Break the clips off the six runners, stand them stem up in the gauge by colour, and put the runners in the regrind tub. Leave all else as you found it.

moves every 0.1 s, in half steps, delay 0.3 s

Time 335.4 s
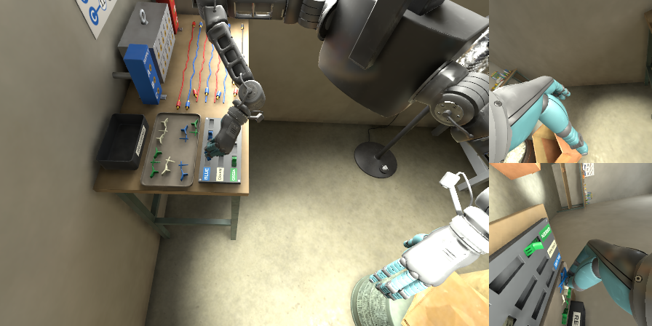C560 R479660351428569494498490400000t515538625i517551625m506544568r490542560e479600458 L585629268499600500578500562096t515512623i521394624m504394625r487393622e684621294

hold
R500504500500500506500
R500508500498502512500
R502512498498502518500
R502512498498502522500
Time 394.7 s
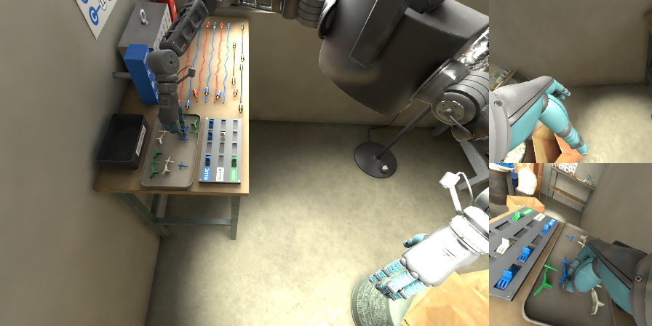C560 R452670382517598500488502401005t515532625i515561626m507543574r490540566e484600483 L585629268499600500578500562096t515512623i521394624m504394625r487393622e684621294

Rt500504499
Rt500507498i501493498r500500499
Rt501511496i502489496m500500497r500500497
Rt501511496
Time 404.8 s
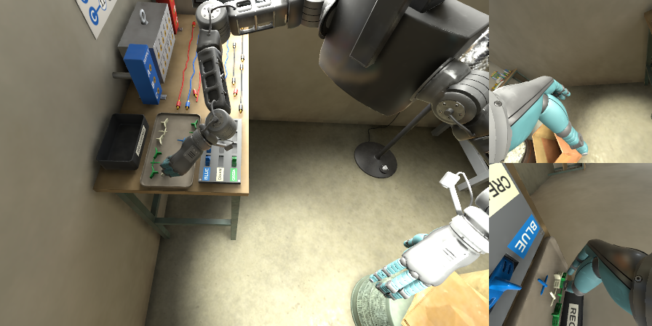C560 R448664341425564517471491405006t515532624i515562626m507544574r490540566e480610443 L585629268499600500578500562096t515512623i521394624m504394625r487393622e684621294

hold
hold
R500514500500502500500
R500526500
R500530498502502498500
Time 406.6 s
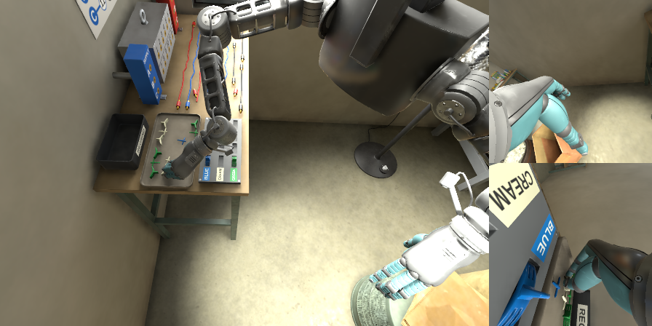C560 R448670340425564518469491405000t515537625i516554626m507544574r490540566e481613441 L585629268499600500578500562096t515512623i521394624m504394625r487393622e684621294

Rt501510496i502489496m500500497r500500497
hold
Rt501510496i502489496m500500497r500500497
Rt501510497m500500497r500500497
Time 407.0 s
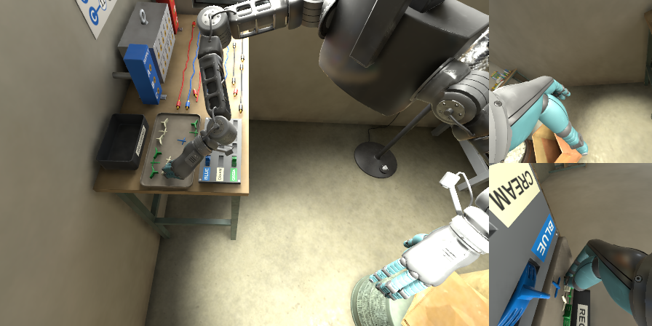C560 R448670340425564518469491405000t515539625i517552626m507544573r490540565e481613441 L585629268499600500578500562096t515512623i521394624m504394625r487393622e684621294

R498498500500500498500m500500497
R498492500498500492500m500500497r500500497
R496488500496500484500
R496486502494500478500m500500497r500501497
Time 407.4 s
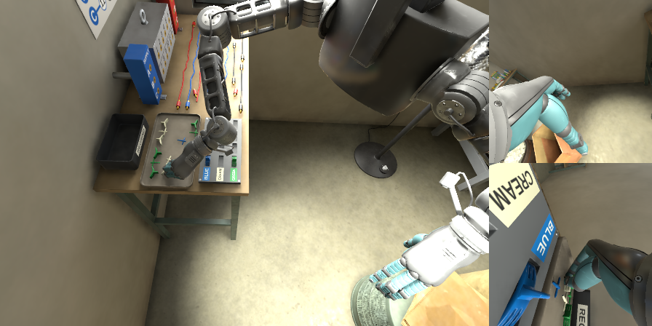C560 R448670340425564518469491405000t515539624i517552626m507544570r490540561e481613441 L585629268499600500578500562096t515512623i521394624m504394625r487393622e684621294

R494486504494500474500
R494490504492500468500m500500497r500501498
R490492504490500464500
R490492504490500462500m500501498r500501499e496484520
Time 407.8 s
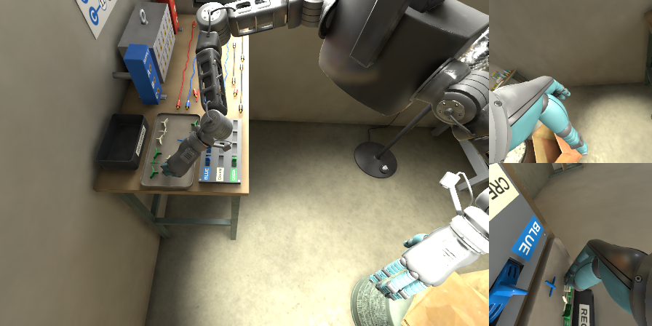C560 R448669341433573517468493405000t515539624i517552626m507544566r490541558e481612443 L585629268499600500578500562096t515512623i521394624m504394625r487393622e684621294

R490492506490500464500
R490492506490500464500
R490496506492500462500m500500499r500501499
R490494506492500462500
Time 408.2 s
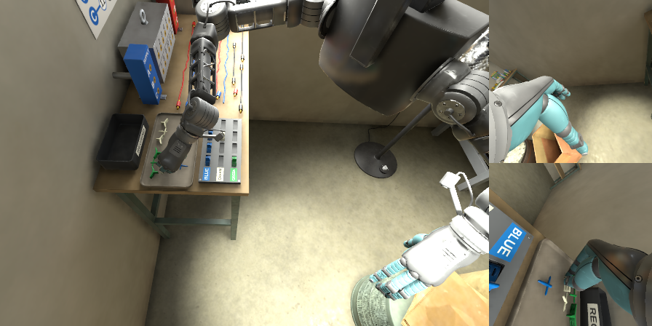C560 R447668341454588512467495406000t515539624i517552626m507545564r490542557e480610447 L585629268499600500578500562096t515512623i521394624m504394625r487393622e684621294

R490494504490500464500
R490496506490500464500
R490498506490500462500
R490496506490500462500
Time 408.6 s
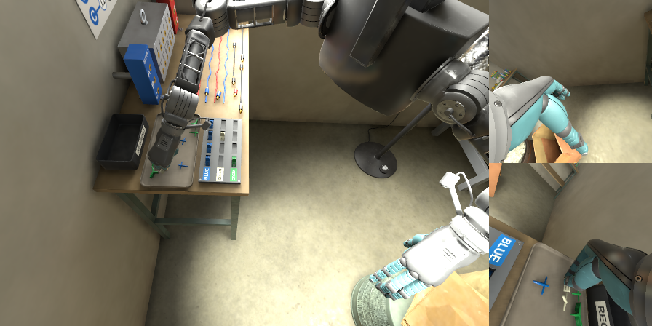C560 R446667342478597506466498406000t515539624i517552626m507545563r490543556e479608450 L585629268499600500578500562096t515512623i521394624m504394625r487393622e684621294

R490496504490500464500
R490496504492500468500
R492500504492500472500
R496506502494500480500
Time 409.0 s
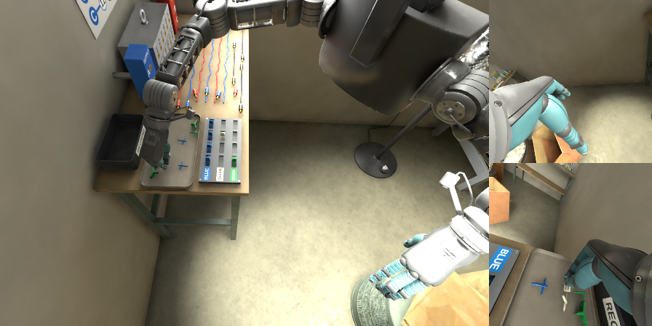C560 R445666343507600499465501406000t515539624i517552626m507545562r490543556e480610451 L585629268499600500578500562096t515512623i521394624m504394625r487393622e684621294

R498510502498500488500
R498510502500500494500
R498512500
R498512500
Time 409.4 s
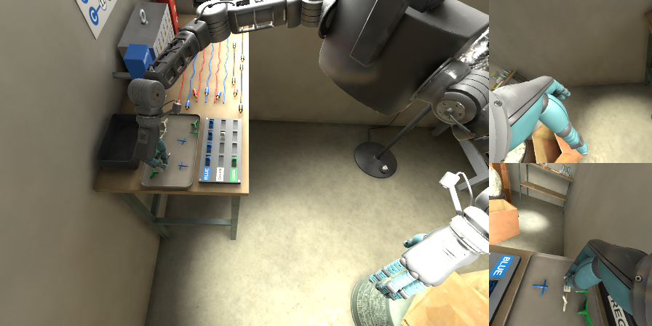C560 R444667344522598495466503406000t515539624i517552626m507545562r490543556e480613450 L585629268499600500578500562096t515512623i521394624m504394625r487393622e684621294

R498510498
R498510498
R500500498i501491497e498490498
R502482498
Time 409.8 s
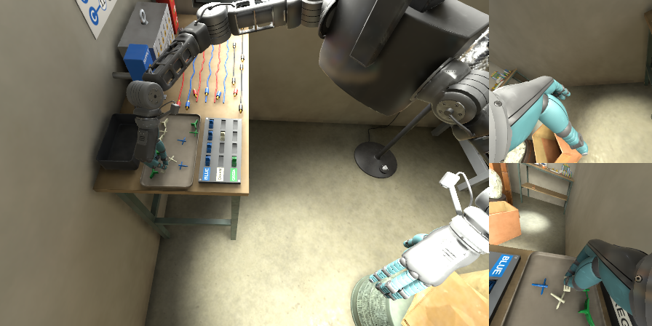C560 R444668344523597495466503406000t515539625i517551626m507545562r490543556e480614449 L585629268499600500578500562096t515512623i521394624m504394625r487393622e684621294

R510464508
R526452528498496498500
R545460553498494494500
R563478571498492492500
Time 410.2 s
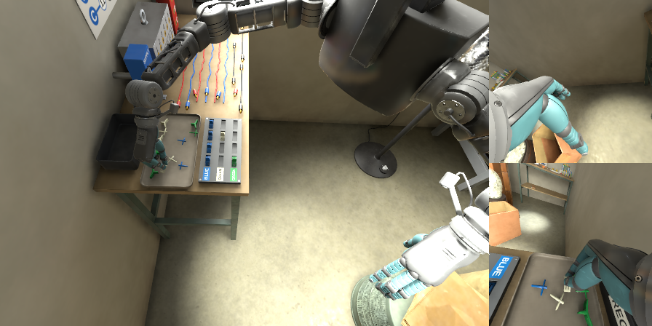C560 R444666343524597495466504406000t515539625i517551625m507545562r490543556e480612448 L585629268499600500578500562096t515512623i521394624m504394625r487393622e684621294

R573492581498492490500
R577498583496492490500e517492600
R577498583496492490500t502511496
R577496583498492490500
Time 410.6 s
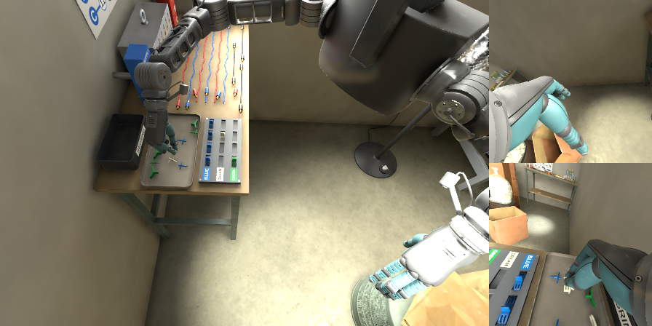C560 R454659354527596495470503405000t515538625i517551625m507545562r490543556e480610461 L585629268499600500578500562096t515512623i521394624m504394625r487393622e684621294

R577498585498490490500
R577498585498490490500
R575498581498492490500
R567498573498492490500
